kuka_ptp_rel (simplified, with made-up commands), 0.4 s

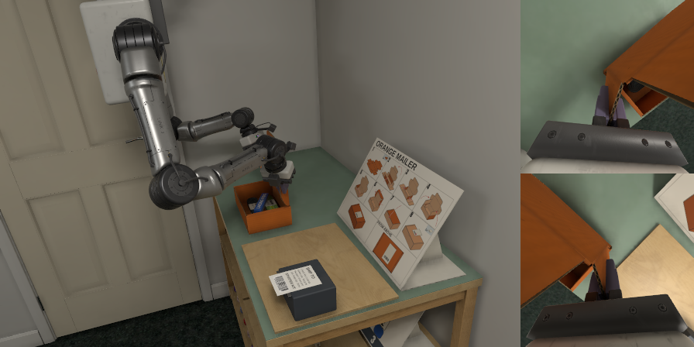R joints -1 33 -24 110 37 -72 -22, 394 -224 162, 25 30 -92, 79 -62 1, 2. L joints -1 5 -27 107 12 -82 -22, 390 54 161, 25 -29 -92, -77 -64 -1, 2. Torso joints 671. Base. Camera 106 -1311 727, 18 89 -41, 97 -24 -10

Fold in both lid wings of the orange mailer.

R: PTP_REL {A1 -6.59, A2 -6.31, A3 3.66, A4 4.19, A5 -14.92, A6 1.29, A7 16.38}
R: GRIP(0.0)
L: PTP_REL {A1 -6.49, A2 -6.58, A3 1.78, A4 1.87, A5 -14.77, A6 5.06, A7 13.38}
L: GRIP(0.0)
